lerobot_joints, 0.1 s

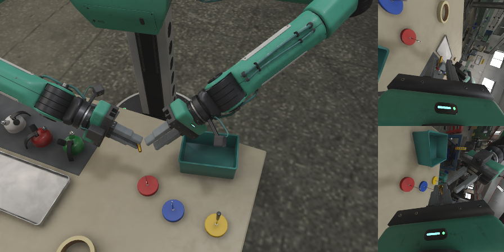R joints 93 19 -107 99 -64 11 47, 556 171 165, 8 90 -44, -21 44 87, 10. L joints -57 112 42 121 131 -14 45, 562 222 184, 45 -73 -52, 27 -45 85, 26. Torso joints 638. Camera 925 379 791, -57 -11 -81, -19 98 0
{"right_j1.pos": 92.8, "right_j2.pos": 19.2, "right_j3.pos": -106.9, "right_j4.pos": 99.5, "right_j5.pos": -64.0, "right_j6.pos": 10.7, "right_j7.pos": 47.4, "right_grip.pos": 9, "left_j1.pos": -56.8, "left_j2.pos": 112.5, "left_j3.pos": 41.7, "left_j4.pos": 120.9, "left_j5.pos": 131.3, "left_j6.pos": -14.2, "left_j7.pos": 45.3, "left_grip.pos": 24, "t1.pos": 638.2}

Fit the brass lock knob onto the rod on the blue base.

{"right_j1.pos": 93.8, "right_j2.pos": 18.5, "right_j3.pos": -108.1, "right_j4.pos": 99.1, "right_j5.pos": -63.4, "right_j6.pos": 9.7, "right_j7.pos": 49.6, "right_grip.pos": 8, "left_j1.pos": -42.1, "left_j2.pos": 112.2, "left_j3.pos": 29.4, "left_j4.pos": 124.2, "left_j5.pos": 116.2, "left_j6.pos": -15.8, "left_j7.pos": 64.0, "left_grip.pos": 24, "t1.pos": 638.9}
